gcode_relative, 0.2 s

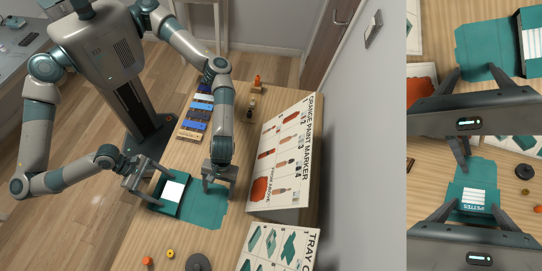R 615 -199 51, 55 29 -78, 48 -88 1, 108. L 769 -57 16, 12 -27 -96, -88 -48 2, 90. Base. Camera 975 -212 867, -44 30 -84, 69 72 -10

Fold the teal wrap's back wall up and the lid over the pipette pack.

T1 G91 G1 X0.0 Y0.0 Z0.0 A0.0 B0.0 C0.0 S107.8
T2 G91 G1 X-1.6 Y-0.8 Z1.1 A-0.3 B0.4 C0.0 S90.4
